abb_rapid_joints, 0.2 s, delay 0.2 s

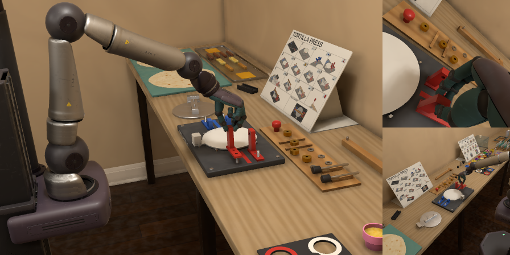R joints -19 9 -13 108 -11 26 17, 542 48 116, 1 -3 -100, 100 -5 1, 9, tips 15 33 124, 24 56 126, 6 57 125, -10 43 56, -22 41 51. Torso joints 581. Base. Camera 119 -1224 682, 21 90 -39, 96 -26 -7
MoveAbsJ [-18.7,9.5,-13.1,107.7,-10.9,26.5,17.0], vmax, fine, tool0;
g_MoveTo 9.0;
Set_thumb [15.1,32.6,124.3];
Set_index [24.5,56.1,125.6];
Set_middle [6.5,57.0,125.2];
Set_ring [-10.4,42.5,55.7];
Set_little [-21.9,41.5,50.7];
Set_torso [581.0];
Set_base [0.0,0.0,0.0];

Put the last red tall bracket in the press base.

MoveAbsJ [-18.5,10.4,-13.2,108.6,-11.0,24.7,17.3], vmax, fine, tool0;
g_MoveTo 0.0;
Set_thumb [17.6,50.6,118.3];
Set_index [22.6,48.1,122.5];
Set_middle [6.0,49.2,121.9];
Set_ring [-10.6,42.8,55.4];
Set_little [-21.2,40.6,51.2];
Set_base [0.1,0.1,0.0];
